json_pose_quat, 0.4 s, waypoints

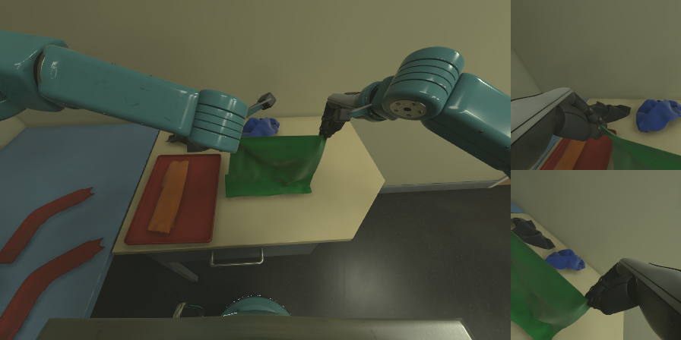R 503 -174 1054, 9 10 -99, 99 8 10, 0, tips 13 45 123, 22 49 125, 3 47 126. L 503 74 1051, 39 -20 -90, -69 -71 -14, 0, tips 14 -46 124, 23 -51 126, 4 -44 123. Base. Head 0 52. Camera 142 0 1361, 62 0 -78, 0 -100 0
{"right": {"position": [0.503, -0.174, 1.054], "rotation": [0.001, -0.673, -0.736, -0.067], "gripper": 0.000, "thumb": [0.013, 0.045, 0.123], "index": [0.022, 0.049, 0.125], "middle": [0.003, 0.047, 0.126]}, "left": {"position": [0.503, 0.074, 1.051], "rotation": [0.016, 0.897, -0.380, 0.226], "gripper": 0.000, "thumb": [0.014, -0.046, 0.124], "index": [0.023, -0.051, 0.126], "middle": [0.004, -0.044, 0.123]}, "base": [0.000, 0.000, 0.000], "head": [0.000, 0.900]}

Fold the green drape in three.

{"right": {"position": [0.473, -0.174, 1.069], "rotation": [0.003, -0.673, -0.737, -0.065], "thumb": [0.018, 0.068, 0.112], "index": [0.019, 0.031, 0.117], "middle": [0.005, 0.038, 0.121]}, "left": {"position": [0.468, 0.074, 1.066], "rotation": [0.016, 0.895, -0.384, 0.226], "thumb": [0.018, -0.071, 0.113], "index": [0.019, -0.032, 0.116], "middle": [0.005, -0.040, 0.120]}, "base": [0.000, 0.000, -0.001], "head": [0.001, 0.899]}
